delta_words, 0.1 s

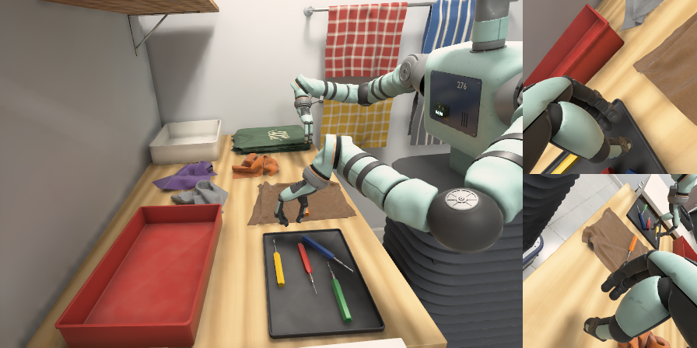R 156 373 1088, 0 100 0, -2 0 -100, 34, tips 13 16 104, 18 62 105, 3 62 105. L 56 426 630, 0 100 0, 100 0 6, 19, tips 13 -23 104, 18 -55 105, 3 -55 106. Base. Camera 1258, -2 43 90, 100 5 0

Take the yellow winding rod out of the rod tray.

R right 0 tipaway 0 open 1t500500500i500499500m500500500 L left 12 up 1 near 35 tipaway 0t500500499i500500500m500500500 B500500500
